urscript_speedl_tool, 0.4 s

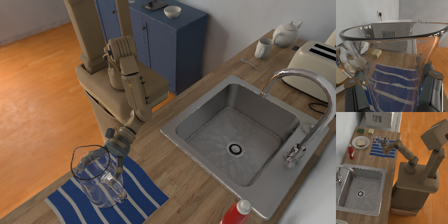R -209 560 259, -50 15 -85, -86 0 51, 95, tips 0 -53 123, 10 55 123, -10 58 122. Camera 724, -1 75 66, 100 1 0

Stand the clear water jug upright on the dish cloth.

speedl(in_tool([-0.044, 0.004, 0.020, -0.02, 0.00, 0.00]), a=5)
rq_move(60)
set_thumb([0.000, 0.000, 0.000])
set_index([0.000, 0.000, 0.000])
set_middle([0.000, 0.000, 0.000])
